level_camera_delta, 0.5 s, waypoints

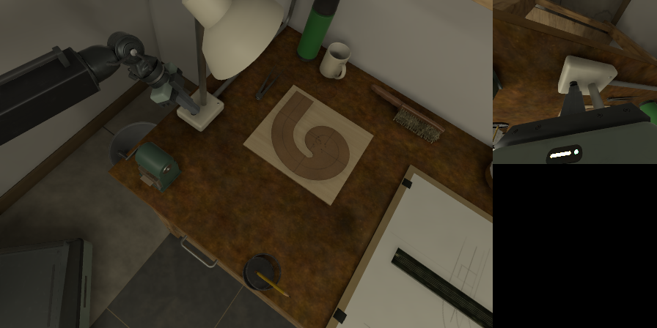R -79 753 503, 57 82 -6, 10 0 99, 0. Camera 809, 9 91 40, 99 -10 0

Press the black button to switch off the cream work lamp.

R486474501498500481500
